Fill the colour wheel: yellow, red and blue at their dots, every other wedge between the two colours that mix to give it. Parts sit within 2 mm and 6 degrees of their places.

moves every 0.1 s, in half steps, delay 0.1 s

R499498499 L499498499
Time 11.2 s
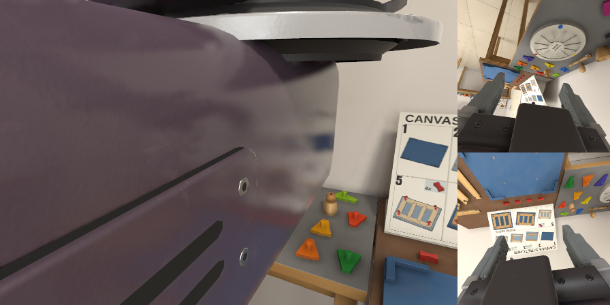C517 R583517303527576559409500542094e545407274 L451530410565576490521495598094e416420393

B502505505
B507517517
B513531531
B516540540
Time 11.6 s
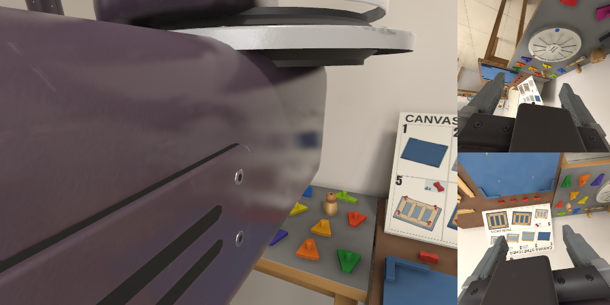C517 R580517310525576560408499539094e543407278 L445529412564576492518495598094e412420395

B517543542
B515536536
B509521522
hold
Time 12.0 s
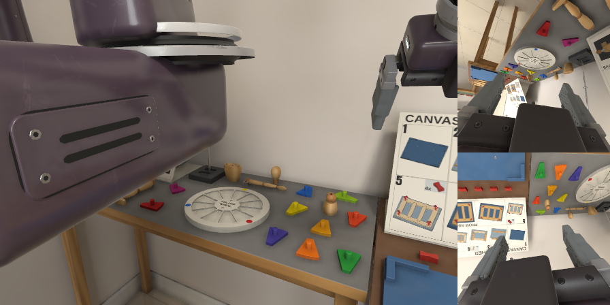C517 R563516340519577561404501528094e533407302 L417531426566575499507496600094e389420403

hold
L510494490
hold
R490496510
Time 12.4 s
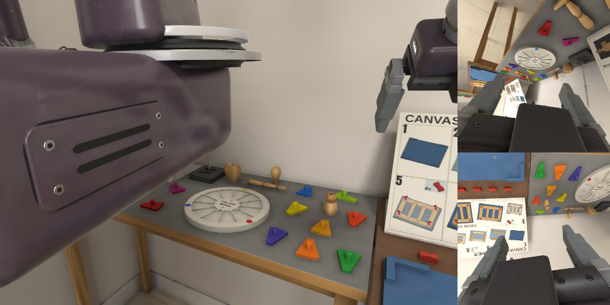C517 R566517338517576563404499528094e532407304 L419529423565576500506495600094e387420403

hold
hold
hold
hold
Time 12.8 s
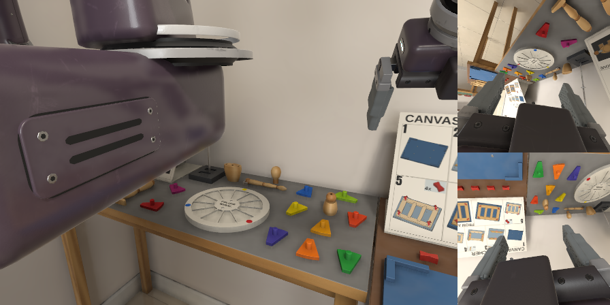C517 R564517340518576562404500528094e532407305 L418530425565576499506495600094e386420403

hold
R497500500 L497502500
R497508500e500510500 L497510500e500510500
R500522500e500524500 L500522500e500524500
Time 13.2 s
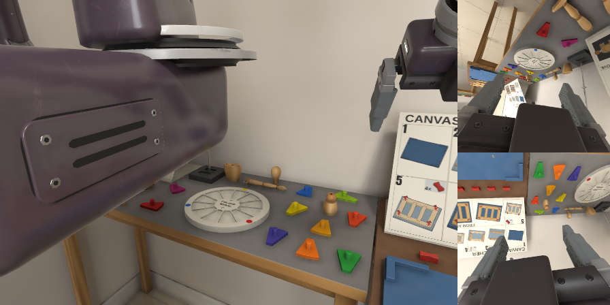C517 R565517339518576562404500528094e532407304 L418530425565576500506495600094e386421404

R502534499e500536500 L502534499e502536499
R500544497e500544500 L500542497e500544500
R499554498e506552498 L499552498e498552504
R499550498e504550499 L499550498e498550504
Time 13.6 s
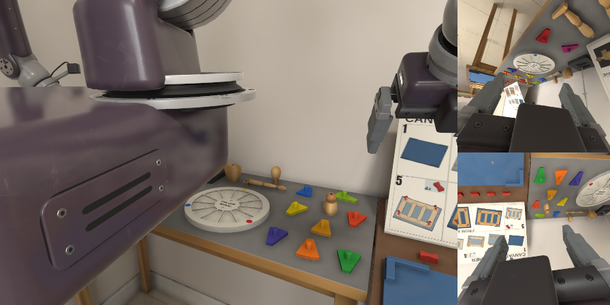C517 R565526339518576562404500528094e532415304 L418539425565576499507495600094e386428404

R499544498e500544500 L500544500e498544501
R499540498e500540500 L500540500e500540500
R499538498e500540500 L499538498e500540500
R502540499e500540500 L499540498e500542500
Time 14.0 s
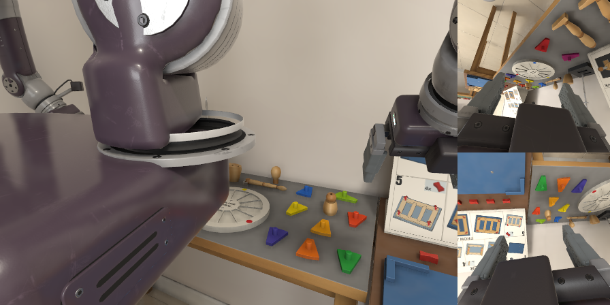C517 R564536339518576562404500528094e533425304 L418549425565576499507495600094e386438404

R502540499e500540500 L499540498e500542500
R499540498e498540501 L499540498e500540500
R499536498e497538500 L499536498e502538499
R499540498e500540500 L499540498e500540500
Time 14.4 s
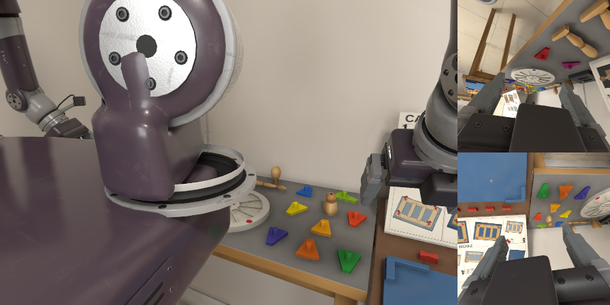C517 R565545339518576562404500528094e533434304 L418558425565576499506495600094e386447404

R499540498e500540500 L500538500e500540500
R500536500e498538501 L500536500e502538499
R499534498e496536501 L500534497e502536496
R499526498e491532502 L500526497e502530493
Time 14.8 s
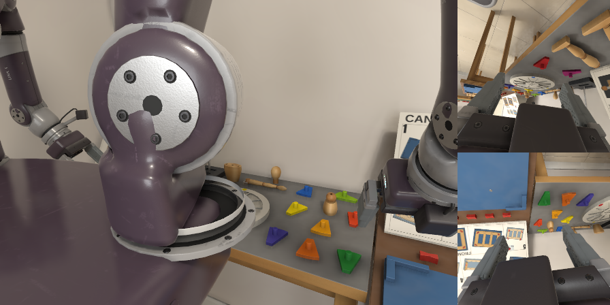C517 R565554339518576562404500528094e533443304 L418566425565576499506495600094e386456404

R500514497e493518500 L499514498e501518494
L499504498
hold
R500500500
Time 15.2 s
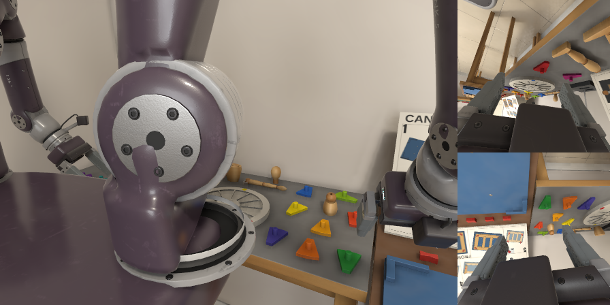C517 R565556339518576562404500528094e531447304 L418569425565576500506495600094e386460403

hold
hold
L502500499500502500500
L508498501504508502500
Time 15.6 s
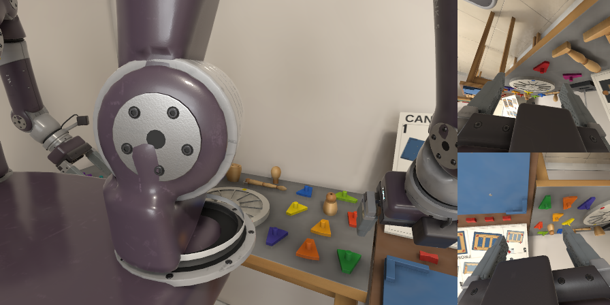C517 R565556339518576562404500528094e532447305 L418569425565576499507495600094e386460403

L522492506509522506500
L538488512514538509500
L555484517521552512500
L571478520528564514500
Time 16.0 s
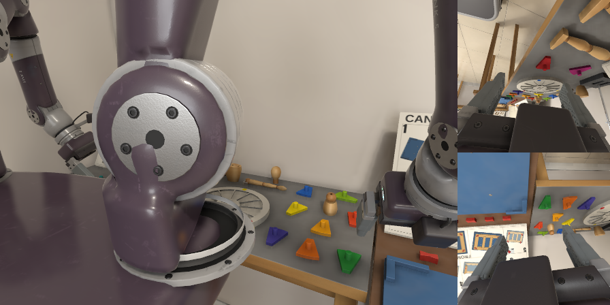C517 R565556339518576562404500528094e532447305 L424568427560579492528488595094e392459404

L587470521533574515500
L607460521540586518500
L623450519545592517500
L640440512549594513500
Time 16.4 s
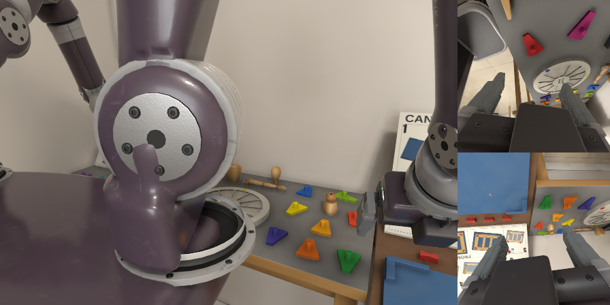C517 R565556339518576562404500528094e532447305 L445561432542590484578474557094e412454401

L656428502553596511500
L665420488556596509500e581476428
L672408471557592503500e571476421
L667404454553584498500e556476421
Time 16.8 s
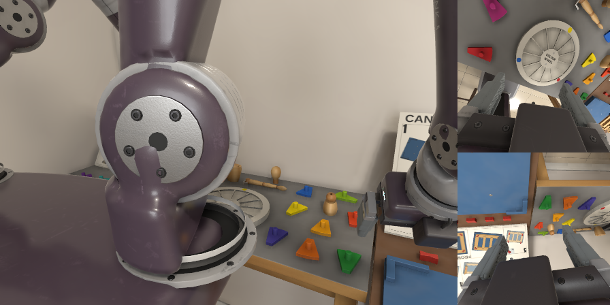C517 R565557339518576562404500528094e531447305 L480545431526597498594475479094e432448388

L657400440549576496500e544478425
L641404432544566492500e531480430
L615414430537554490500e519482441
L587428436530544490500e512486452
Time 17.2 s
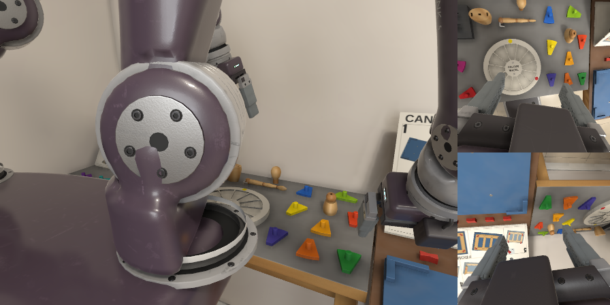C517 R565557339518576562404500528094e531447305 L513524418532593518567491426094e442443372

L561444448521532492500e507490465
L535466467512518493500e503496480
R497498500 L513486488505508496500e501498492
L500496497e502500499
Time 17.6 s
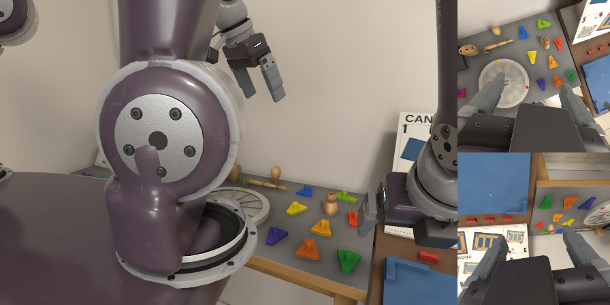C517 R565557339518576562404500528094e531447305 L525514409540588524550500413094e444441364

Le503500500
Le503502500
Le503502500
Le503502500
L496498501e500500500
L493498500e500498500
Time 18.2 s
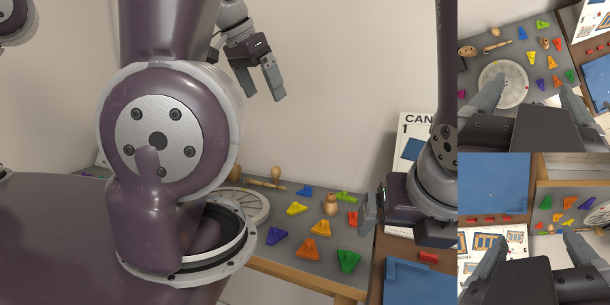C517 R565556339518576562404500528094e531447305 L525514409541588523549500413094e444441364

Le500498500
Le502500499
Le500502500
Le502502499
hold
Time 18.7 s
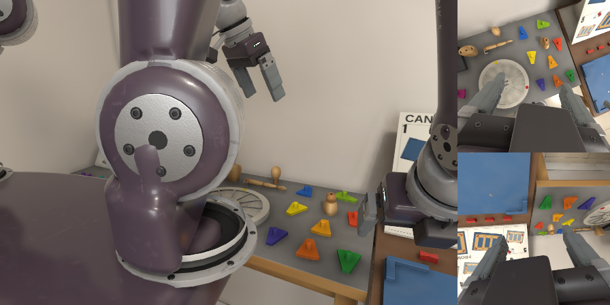C517 R565557339518576562404500528094e531447305 L525514409541588523550500413094e444441364

hold
L517514510500500500460
L539534523500500500460
L554554533500500500460
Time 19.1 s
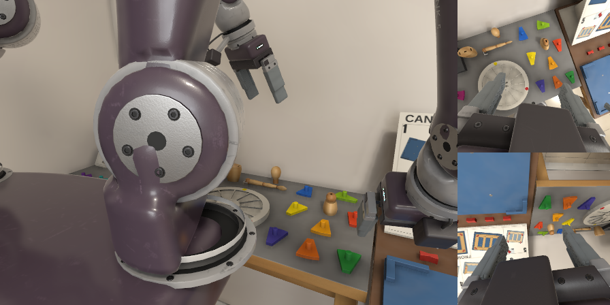C517 R565556339518576562404500528094e531447305 L528516410541588523550500413077e445442365

L558568535500500500469
L556580533
L550586531
L543590525
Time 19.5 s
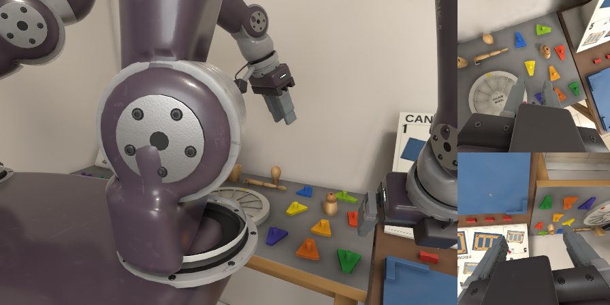C517 R565557339518576562404500528094e531447305 L540532418539589523550500413031e458455372

L538594522
L530598518
L523600515
L517602510
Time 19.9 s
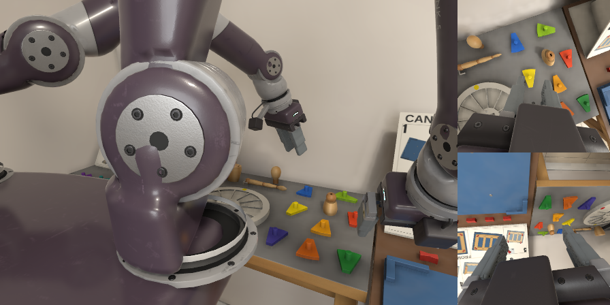C517 R565556339518576562404500528094e531447305 L548553422540589523550500413031e468472378

L512600506
L505588504
L501570502
L500538500
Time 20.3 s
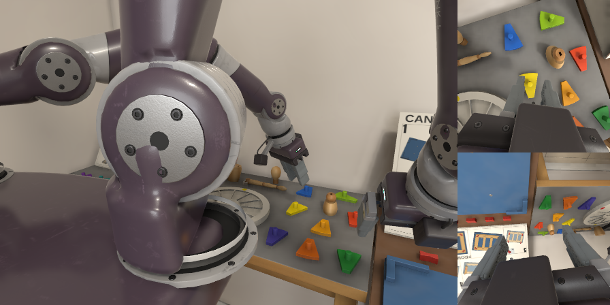C517 R565557339518576562404500528094e531447305 L551573424540589523550500413031e474487381

hold
hold
hold
L496532501
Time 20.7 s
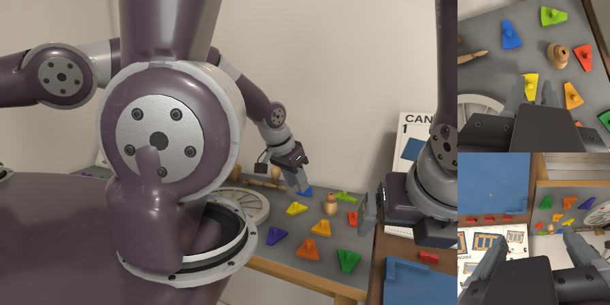C517 R565556339518576562404500528094e531447305 L551577424540589523549500413031e475491381

L496562501502500499500
L497562500
L497544500
L496520498
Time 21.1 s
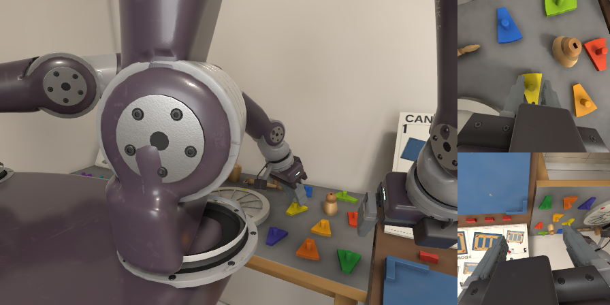C517 R565557339518576562404500528094e531447305 L551588424540588523549500413031e476498382

hold
L499498498
hold
hold
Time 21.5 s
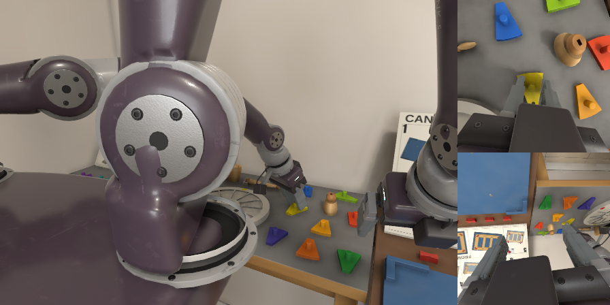C517 R565556339518576562404500528094e531447305 L551590424541588523549500413031e476501382

hold
L497496500
hold
L497494500
hold
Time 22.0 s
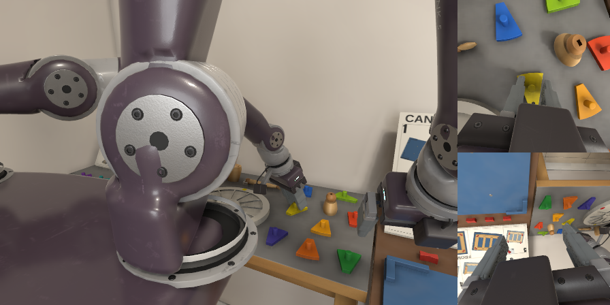C517 R565556339518576562404500528094e531447305 L551589424541588524549500413031e476501382

hold
hold
L499498498500500500469
hold
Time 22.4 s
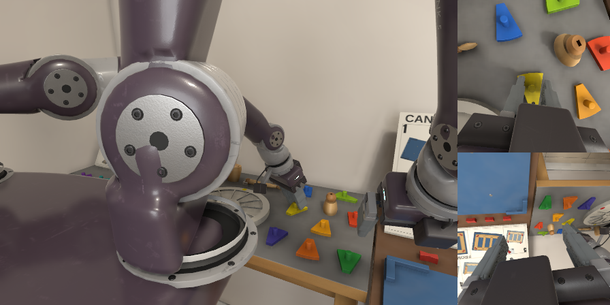C517 R565557339518576562404500528094e531447305 L551589424541588524549500413031e476500382

hold
hold
L492484503500496497500
L483460507502492496500
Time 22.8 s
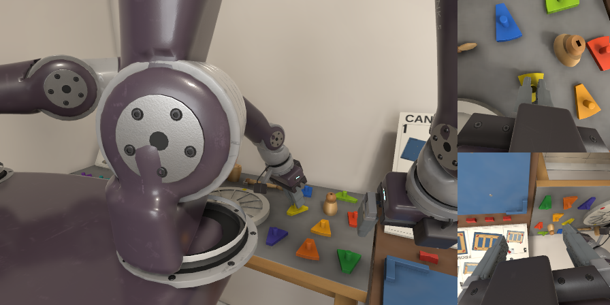C517 R565556339518576562404500528094e531447305 L551589424541588524549500413011e476500382

L467444516503490498500
L447440526503488498500
L433448534503488498500
L425460540503488498500
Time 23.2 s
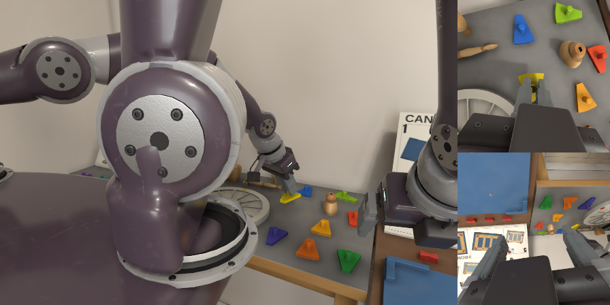C517 R565557339518576562404500528094e531447305 L544579428541586528556501417011e472487383

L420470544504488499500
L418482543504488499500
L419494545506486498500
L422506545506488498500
